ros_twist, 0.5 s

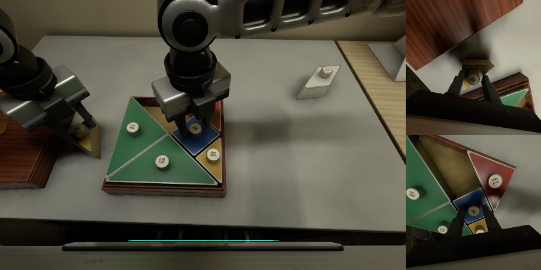R 324 16 946, 0 0 -100, 49 -87 0, 42. L 332 262 923, 0 -1 -100, 76 -65 0, 40. Base. Head 0 58. Camera 109 0 1256, 53 0 -85, 0 -100 0

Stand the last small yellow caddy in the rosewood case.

right_twist: {linear: {x: 0.061, y: -0.107, z: 0.043}, angular: {x: 0.00, y: 0.01, z: 0.03}}
right_gripper: {position: 0.056}
left_twist: {linear: {x: 0.000, y: 0.000, z: -0.003}, angular: {x: 0.01, y: 0.00, z: 0.00}}
left_gripper: {position: 0.000}
cmd_vel: {linear: {x: 0.000, y: 0.000}, angular: {z: 0.000}}
head: {pan: 0.00, tilt: 0.00}
